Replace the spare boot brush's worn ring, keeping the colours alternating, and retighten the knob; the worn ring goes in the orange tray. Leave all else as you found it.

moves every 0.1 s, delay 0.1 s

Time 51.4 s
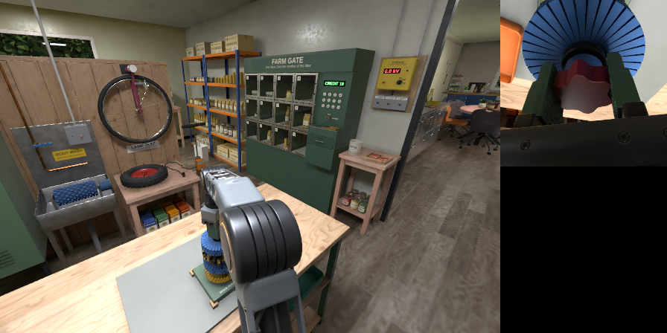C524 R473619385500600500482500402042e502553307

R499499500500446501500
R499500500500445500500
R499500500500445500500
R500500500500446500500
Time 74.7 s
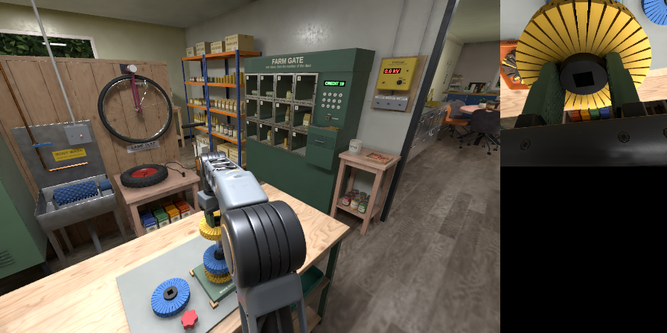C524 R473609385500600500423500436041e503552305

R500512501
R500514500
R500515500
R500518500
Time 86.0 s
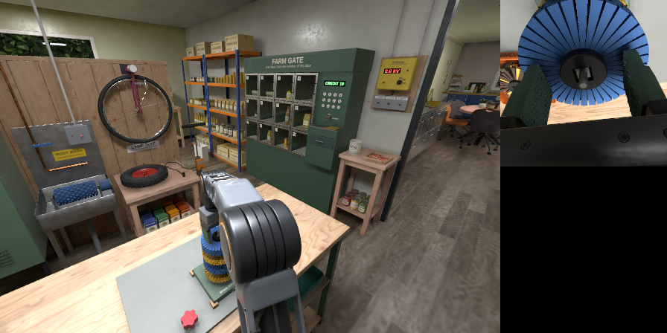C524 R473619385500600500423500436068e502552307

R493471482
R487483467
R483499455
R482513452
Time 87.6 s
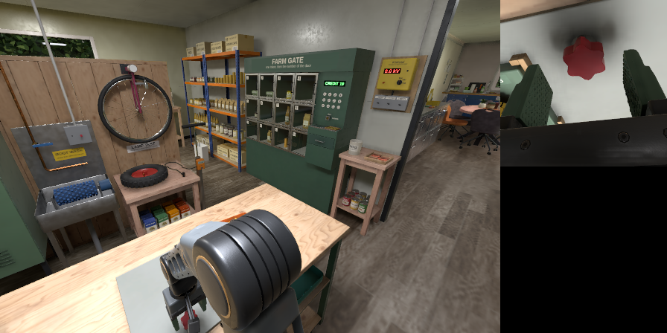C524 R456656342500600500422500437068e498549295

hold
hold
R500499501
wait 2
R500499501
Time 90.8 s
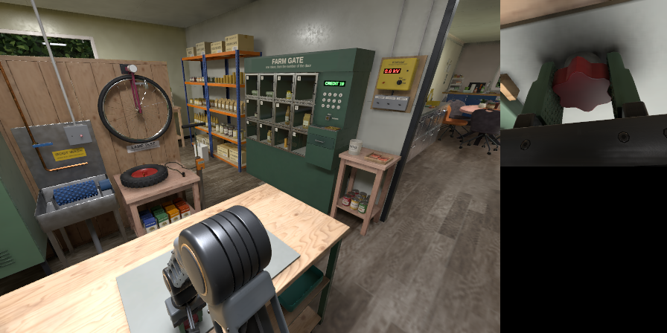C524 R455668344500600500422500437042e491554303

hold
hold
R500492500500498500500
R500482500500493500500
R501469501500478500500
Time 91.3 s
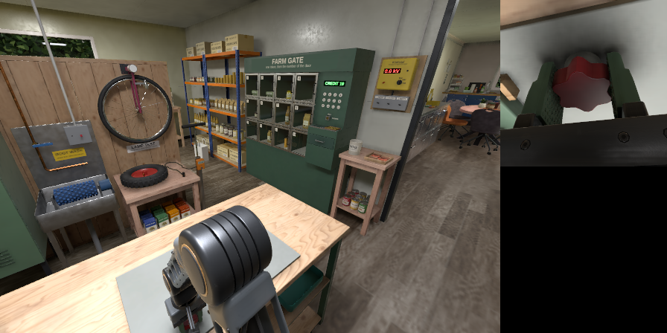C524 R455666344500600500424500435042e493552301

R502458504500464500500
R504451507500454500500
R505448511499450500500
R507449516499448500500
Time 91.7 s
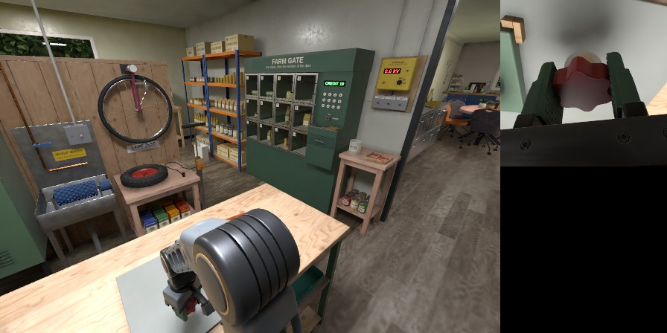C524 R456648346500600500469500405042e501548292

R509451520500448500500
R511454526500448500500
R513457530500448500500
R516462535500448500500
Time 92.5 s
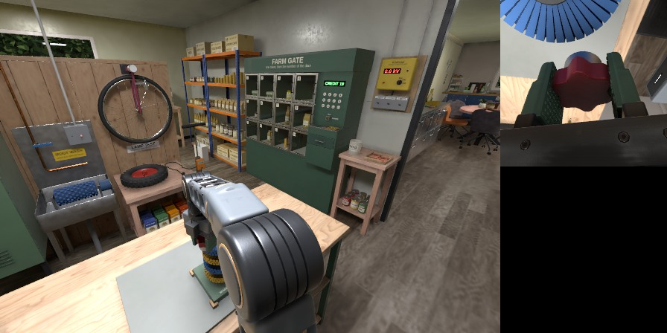C524 R468614373500600499594500465042e503550299

R514500532501464501500
R509506521501475500500
R505508510501485500500
R501505503500493500500
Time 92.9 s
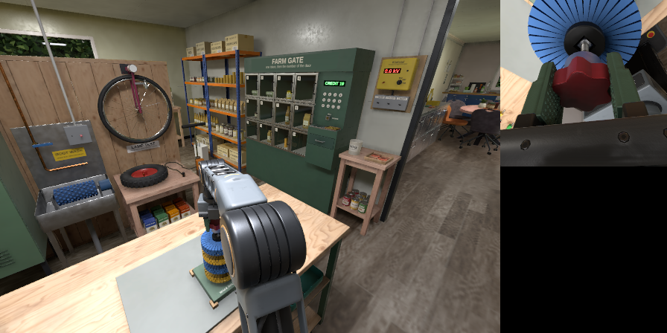C524 R473614385500600500599500511042e503552306

R500501500500498500500
hold
R500500500
R500501500
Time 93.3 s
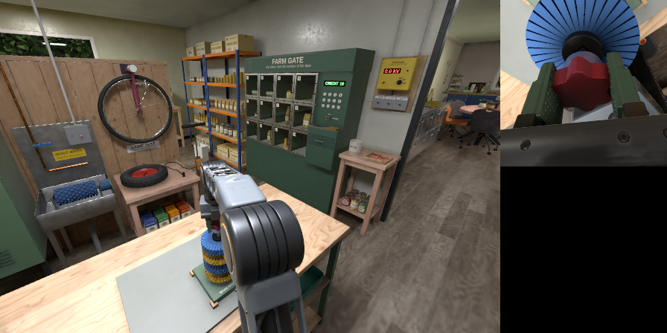C524 R473615385500600500599500514042e503552306

R499505500
R499508499
R500510499
R500509499
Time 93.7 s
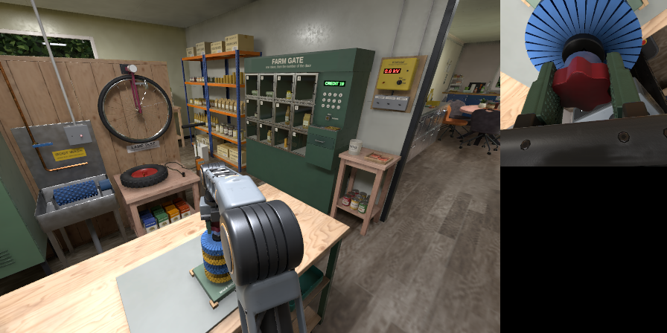C524 R473618385500600500599500514042e502552307

R500506500
hold
hold
R500501500500522500500
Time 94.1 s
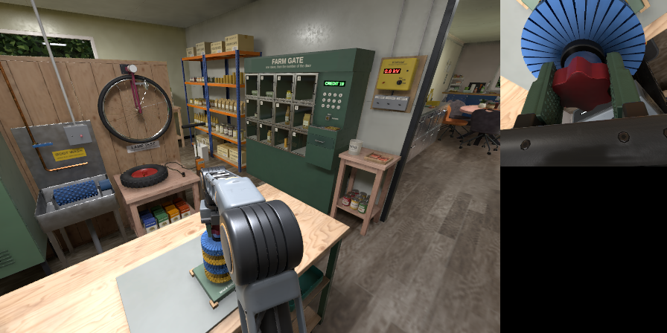C524 R473619385500600500599500514042e502552307

R500501500500545500500
R499501500499554500500
R499501500499555500500
R499501500500555500500
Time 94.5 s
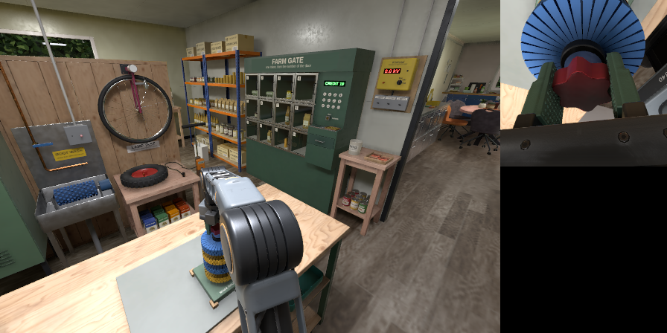C524 R473619385500600500589500454042e502552307

R499501500500554500500
R500501500499554500500
R500501500499554500500
R500501500499555500500
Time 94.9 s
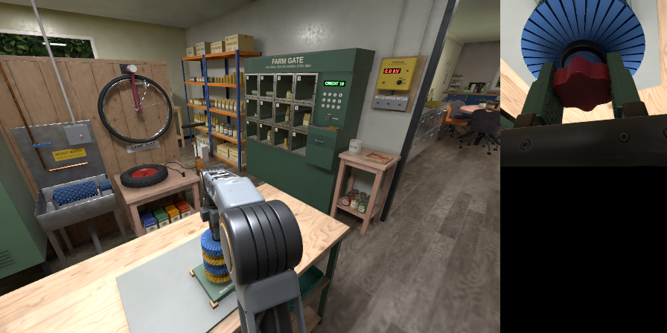C524 R473619385500600501529501404042e502553307

R500501500499555500500
R500501500499554500500
R500501500499554500500
R500501500499555500500
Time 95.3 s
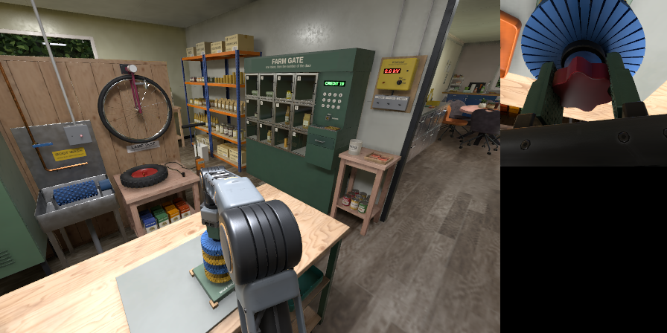C524 R473619386500600501451501413042e502553307

R500501500499555500500
R500501500499555500500
R500501500499554500500
R501501500499554500500
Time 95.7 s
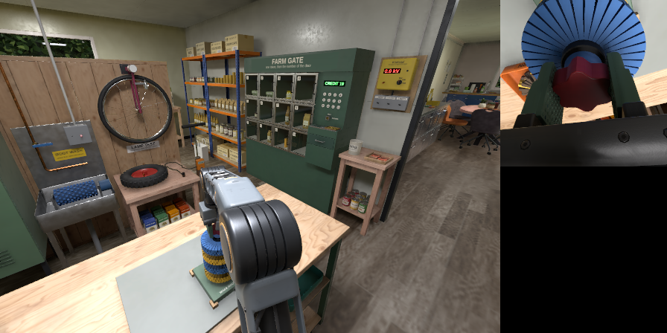C524 R473619386500600501403500475042e502553307

R501501500499555500500
R501501500499555500500
R501501500500555500500
R500501500500554500500
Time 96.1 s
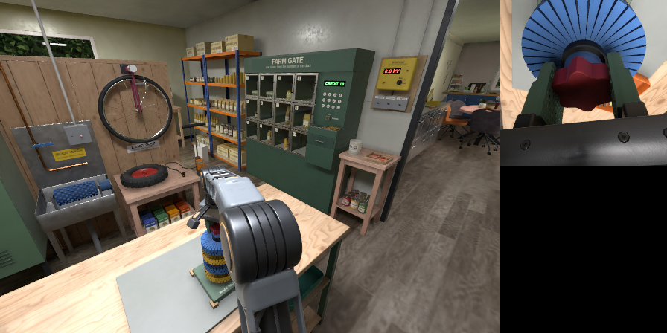C524 R473620386500600500415500553042e502553307

R500501500499554500500
R500501499500555500500
R500501499500555500500
R500501499500554500500
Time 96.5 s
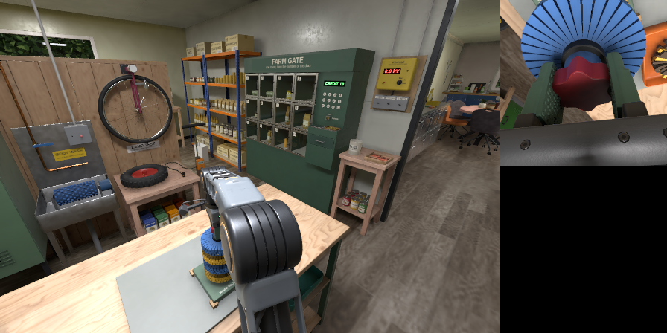C524 R473620385500600500479500598042e502553307

R500501499500551500518
R500501500500532500500
R500501500500512500500
hold
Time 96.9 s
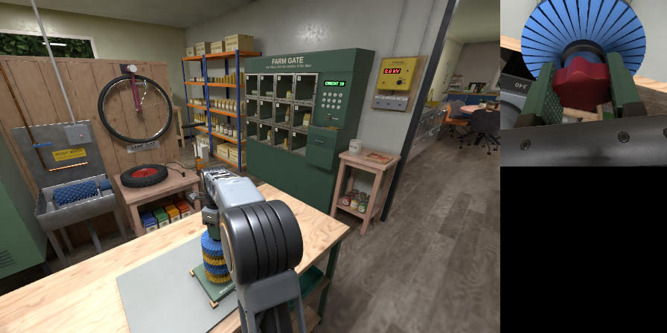C524 R473620385500600500537500593042e502553307

hold
hold
R500500500500496500500
R500500500500477500500
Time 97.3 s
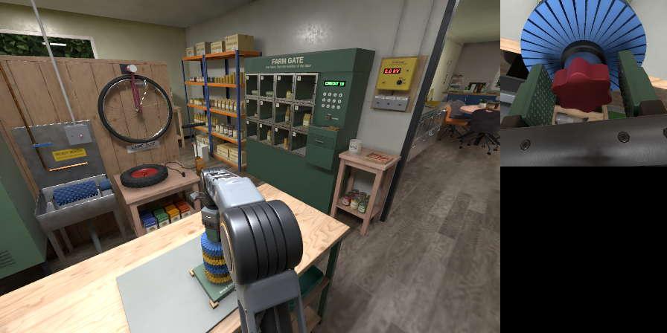C524 R473620385500600500537500593060e502553307

R500500500500457500500
R500499500500448500500
R500499500500446500500
R500500500500446500500
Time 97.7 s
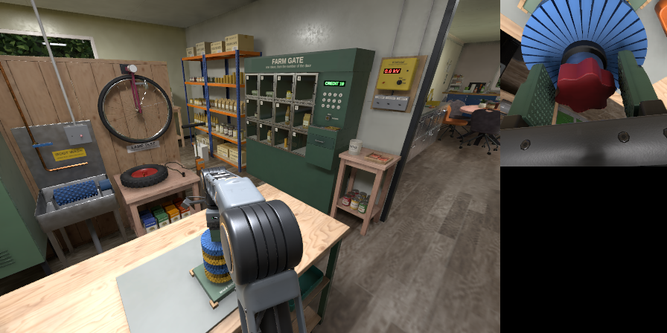C524 R473620385500600500477500597060e502552307

R500500500500445500500
R500500500499445500500
R500500500499446500500
R500500500500446501500
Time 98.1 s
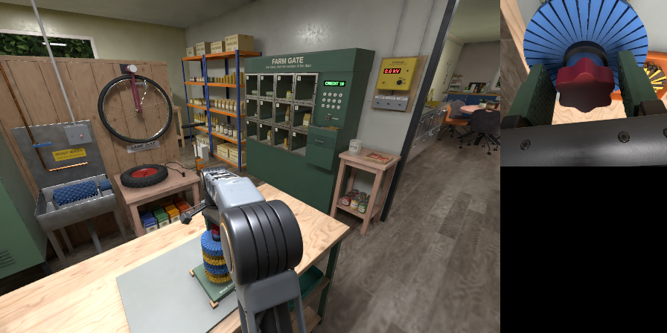C524 R473620385501600500413501550060e502553307

R500500500500445501500
R500500500500445500500
R499500501500446500500
R500500500500446500500
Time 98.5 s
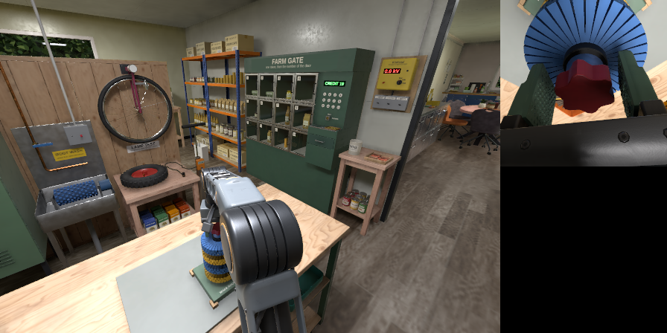C524 R473620385500600500404500472060e502553307

R500500500500446500500
R500500500500445500500
R500500500500445500500
R500499500500445501500
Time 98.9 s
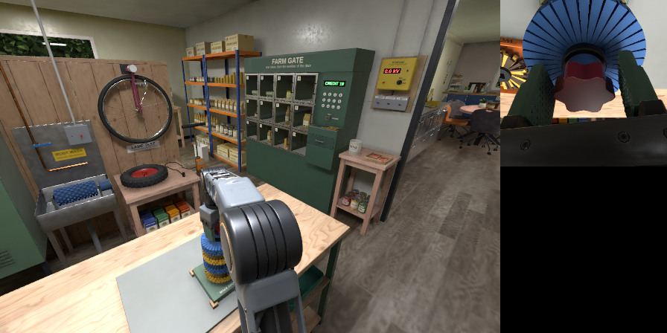C524 R473620385500600500453500412060e502553307

R500499500500446501500
R500500500500446500500
R500500500500445500500
R499500500500445500500
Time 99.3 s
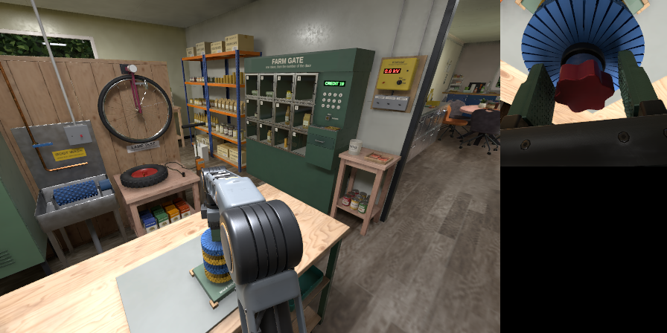C524 R473620385500600500531500405060e502553307

R500500500500446500500
R500500500500446500500
R500500500500446501500
R500500500500445501500
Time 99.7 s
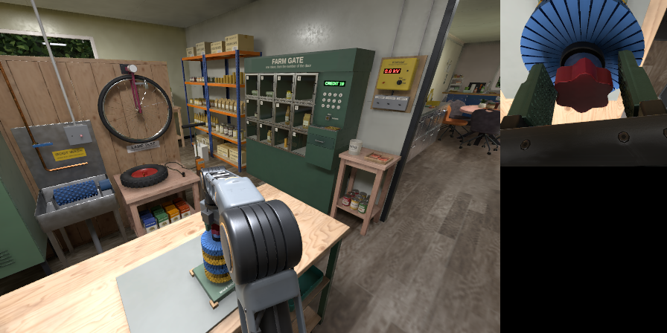C524 R473620385500600500590500457060e502553307

R500500500500449500500
R500500500500468500500
R500500500500488500500
hold
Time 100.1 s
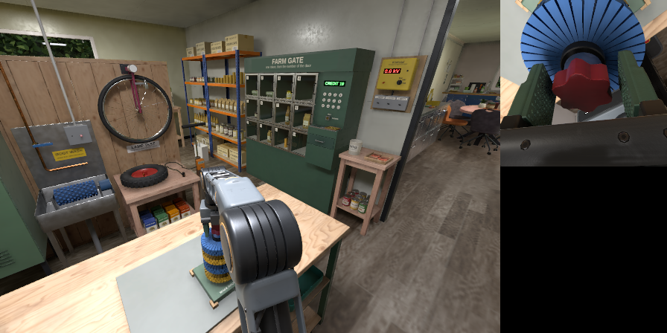C524 R473620385500600500599500514060e502553307

R500499500500500500470
hold
hold
hold
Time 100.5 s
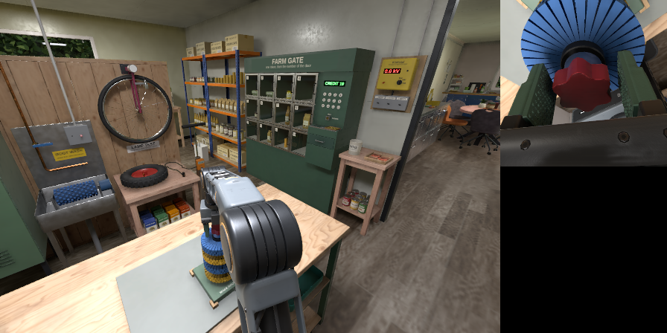C524 R473619385500600500599500515050e502553307

hold
hold
hold
hold
R500500500500522500500
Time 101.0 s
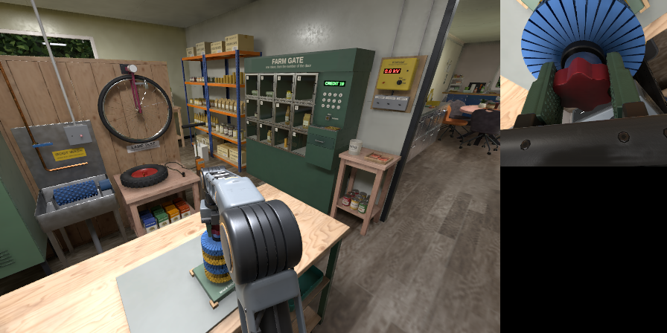C524 R473619385500600500599500515042e502553307

R500501500500544500500
R500501500500552500500
R500501500500552500500
R500501500500553499500
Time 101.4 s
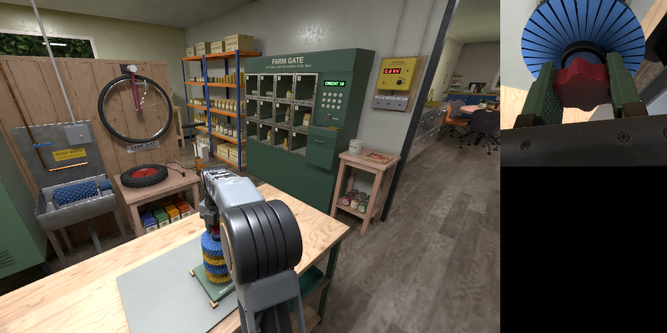C524 R473620385500600500585500448042e502553307

R500501500500553499500
R500501500500553499500
R500501500500553499500
R500501500500553499500
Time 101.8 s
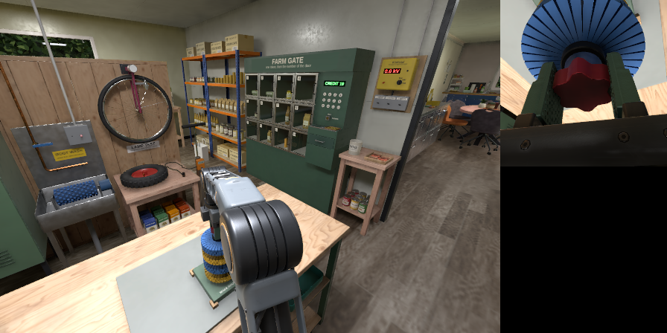C524 R473620385499600500523501403042e502552307

R500501500499553499500
R500501500499553499500
R500501500499553499500
R500501500499553499500
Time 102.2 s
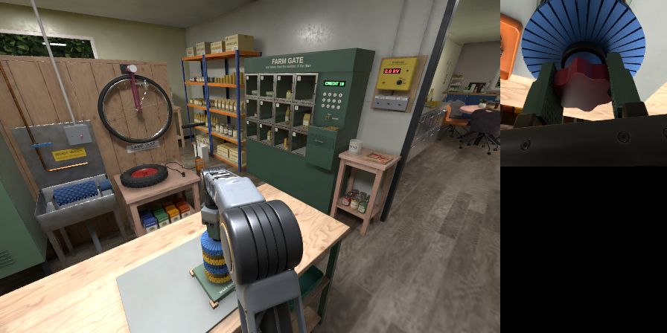C524 R473620385500600501448501415042e502552307

R500501500499553499500
R500501499499553500500
R500501499499553500500
R500501499499553500500
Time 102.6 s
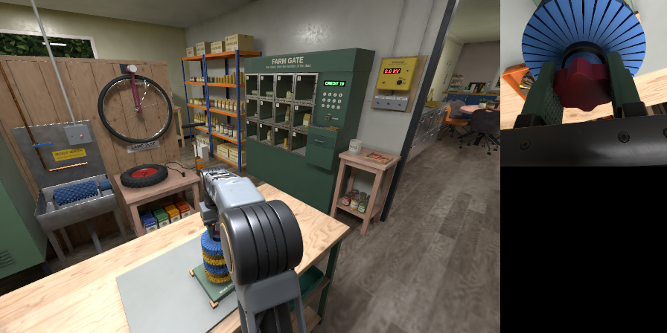C524 R473620385500600501403500476042e502552307

R500501499499552500500
R500501499499552500500
R500501499499553500500
R500501499499553500500
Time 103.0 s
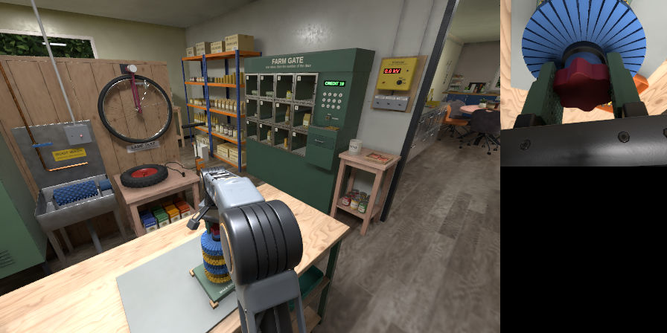C524 R473620385501600501414500551042e502552307

R500501499499553501500
R500501500499553501500
R500501500499553501500
R500501500499553501500
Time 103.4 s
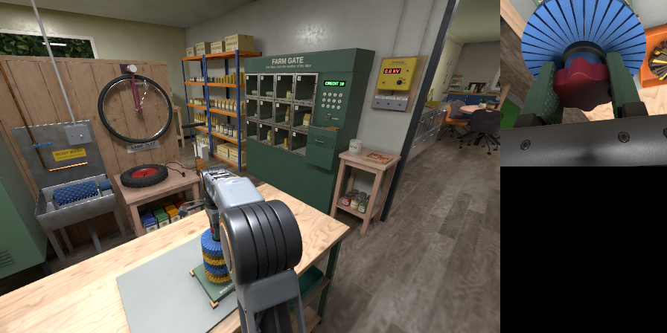C524 R473620385501600501475500597042e502553307

R500501500499553501500
R500501500500553501500
R500501500500553501500
R500501500500553501500
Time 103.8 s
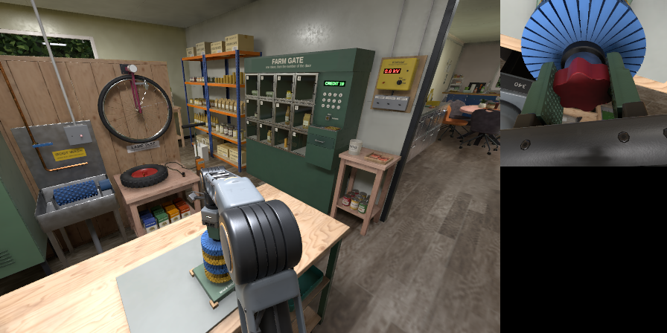C524 R473620385501600500550500586042e502553307

R500501500500549500518
R500501500500532500500
hold
hold
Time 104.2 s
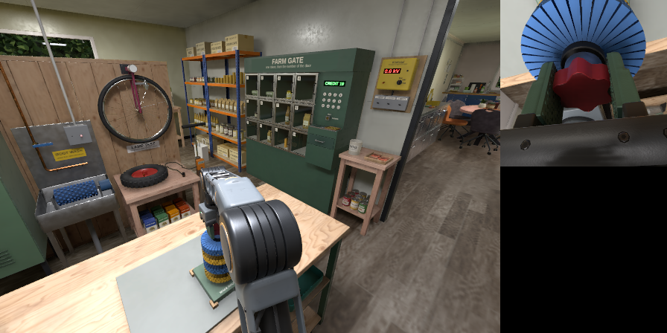C524 R473620385500600500585500553045e502553307

hold
hold
R500499500500496501500
R500499500500478501500
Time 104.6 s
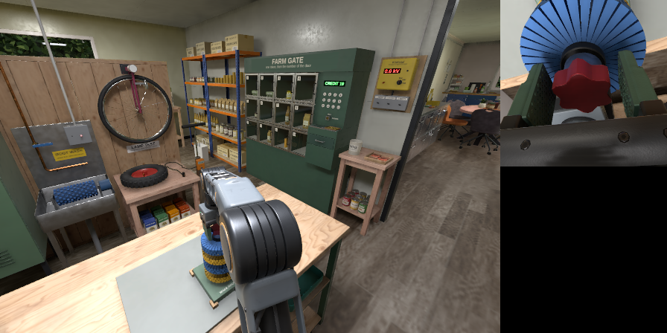C524 R473620385500600500583500556060e502553307

R500500500500458500500
R500500500500447500500
R499500500500445500500
R500500500500445501500
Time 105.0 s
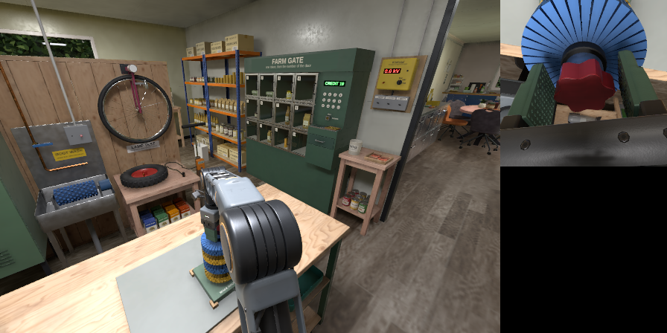C524 R473620385500600500528500596060e502553307

R500500500500446501500
R500500500500446500500
R500500500500445500500
R500500500500445500500
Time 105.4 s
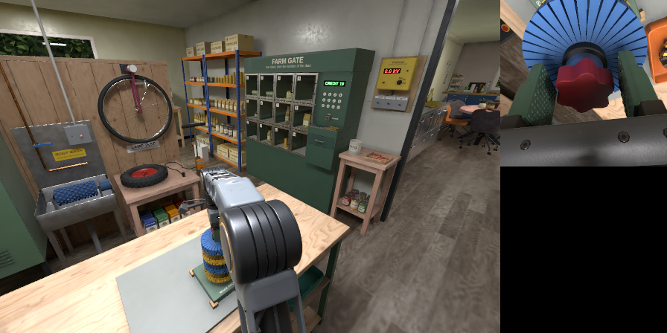C524 R473620385500600500450500586060e502553307

R500500500500446501500
R500500500500446501500
R500500500500445500500
R500500500500445500500
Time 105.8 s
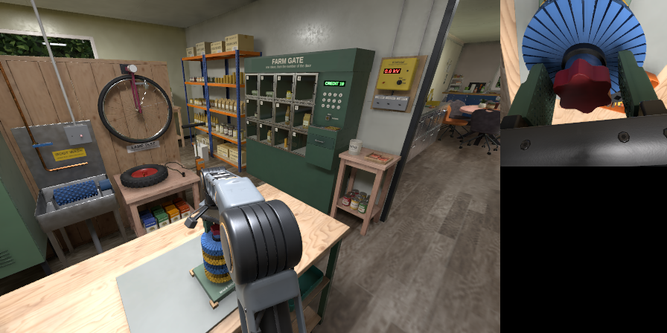C524 R473620385500600500403500524060e502553307

R500500500500445500500
R500500501500446500500
R500500500500446500500
R500500500500445501500
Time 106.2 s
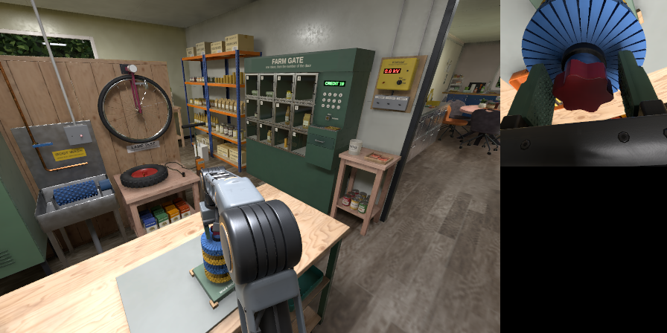C524 R473620385500600500416500446060e502553307

R500499500500445501500
R500500500500446500500
R500500500500446500500
R500500500500445500500
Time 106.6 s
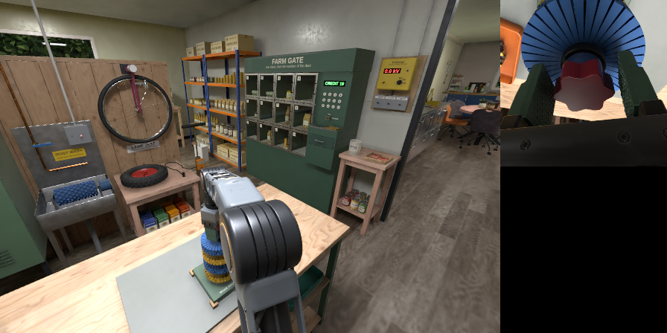C524 R473620385500600500480500402060e502553307

R500500500500445500500
R500500500500446500500
R500500500500446501500
R500500500500445501500
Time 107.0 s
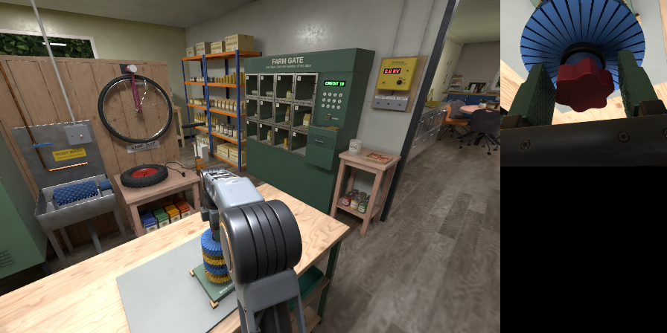C524 R473620385500600500557500418060e502553307

R500500500500449500500
R500500500500468500500
R500500500500488500500
hold
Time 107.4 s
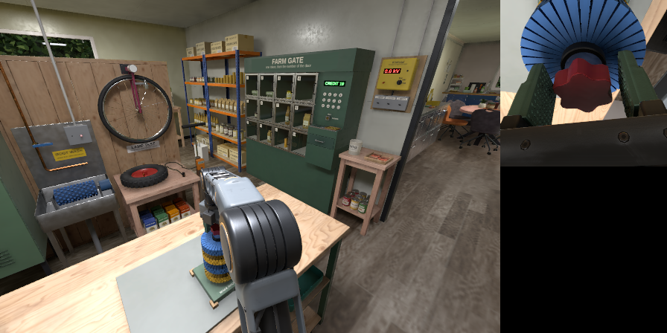C524 R473620385500600500589500455060e502553307

R500500500500500500470
hold
hold
hold
hold
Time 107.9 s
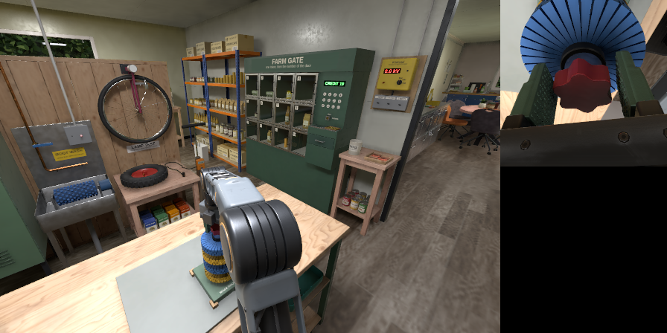C524 R473620385500600500589500455047e502553307

hold
hold
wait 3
R500500500500523500500
R500500500500546500500
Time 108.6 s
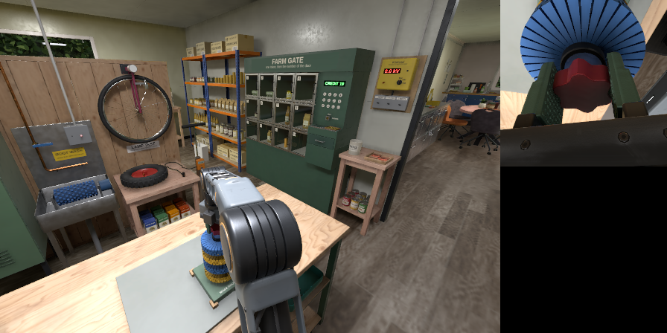C524 R473620385500600500588500452042e502553307

R500500500500555500500
R500501500500556499500
R500501500500556499500
R500501500500556499500
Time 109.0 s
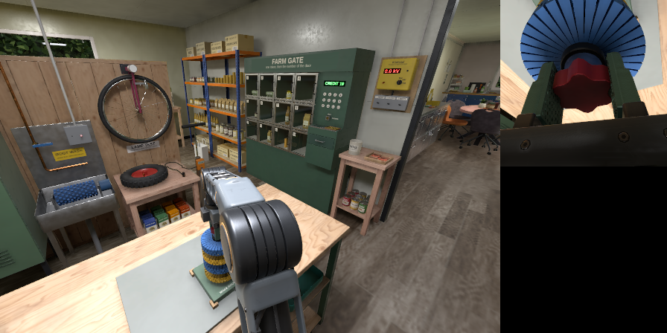C524 R473620385499600500525500403042e502553307

R500501500500556499500
R500502500500556499500
R500502500499556499500
R500502500499556499500
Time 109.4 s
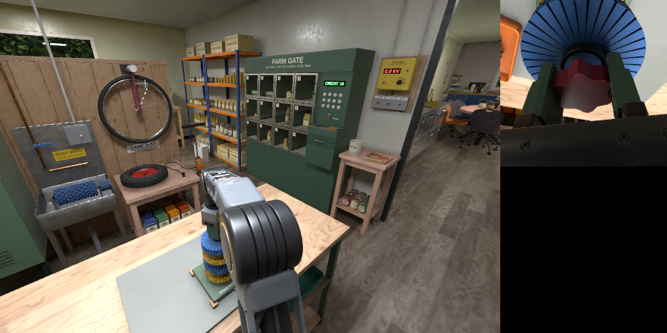C524 R473620385499600501446500416042e502553307

R500502500499556499500
R500503500499555499500
R500503500499555499500
R500503500499556499500
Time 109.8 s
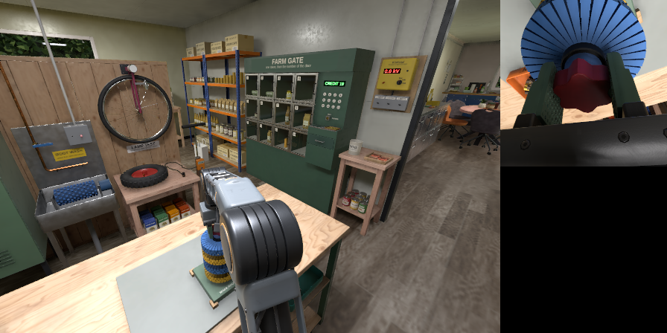C524 R473620386500600501402500482042e502553307

R500503500499556500500
R500504500498556500500
R500504500498556500500
R500504500498556500500
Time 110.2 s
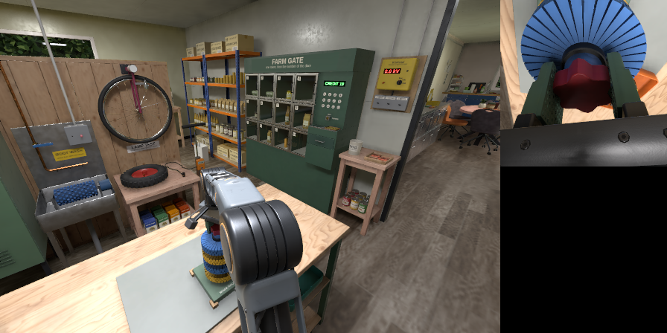C524 R473620386500600501420499560042e502553307

R500504500499556500500
R500504500499555500500
R500505500499556501500
R500505500499556501500
